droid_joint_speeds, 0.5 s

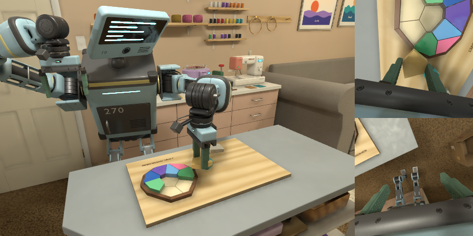R joints 155 40 -84 110 -54 106 -104, 389 -166 1142, 0 0 -100, 0 -100 0, 110. L joints 121 33 -80 72 88 -101 -45, 620 243 948, -1 0 -100, -99 -11 1, 49. Torso joints 360. Camera 1156 67 1302, -92 18 -35, 21 98 -3

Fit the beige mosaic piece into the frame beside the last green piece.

[0.00, 0.00, 0.00, 0.00, 0.00, 0.00, 0.00, 0.00, -0.02, -0.59, -0.06, -0.63, -0.08, 0.12, -0.42, 0.64, 0.000]
